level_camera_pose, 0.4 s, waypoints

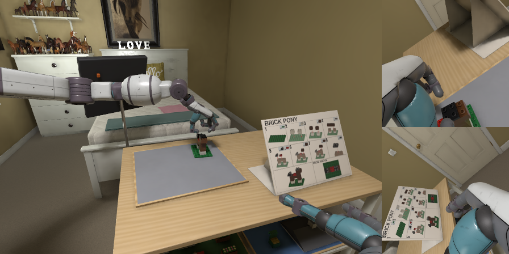R 250 288 273, -15 24 96, 95 31 7, 119, tips 21 -14 152, 30 130 154, 6 130 155. L 63 407 871, 0 100 -4, -98 -1 -21, 27, tips 24 -25 133, 25 -90 135, 9 -55 87. Base. Camera 541, 0 40 92, 100 0 0
R563572318485524596595531507119t500500500i500500500m500500500 L516602468500600496402499479027t500500500i500500500m500500500 B500500500

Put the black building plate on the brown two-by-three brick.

L501591462524596512405526482028t500501500i500499500m500501506
